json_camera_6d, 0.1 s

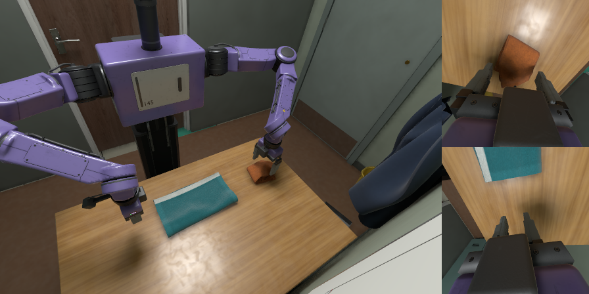R -269 206 674, -14 63 77, 51 71 -49, 35. L 187 73 936, -8 70 71, -60 -61 52, 94. Base. Camera 1597, 8 -70 -71
{"right": {"position": [-0.269, 0.206, 0.674], "rotation": [0.848, -0.328, 0.417, 0.513, 0.708, -0.486], "gripper": 0.035}, "left": {"position": [0.187, 0.073, 0.936], "rotation": [-0.796, 0.384, -0.468, -0.599, -0.608, 0.521], "gripper": 0.094}, "base": [0.000, 0.000, 0.000]}

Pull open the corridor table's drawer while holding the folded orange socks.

{"right": {"position": [-0.269, 0.206, 0.674], "rotation": [0.848, -0.328, 0.417, 0.512, 0.708, -0.485], "gripper": 0.035}, "left": {"position": [0.187, 0.096, 0.957], "rotation": [-0.796, 0.383, -0.469, -0.600, -0.606, 0.522], "gripper": 0.094}, "base": [0.000, 0.000, 0.000]}
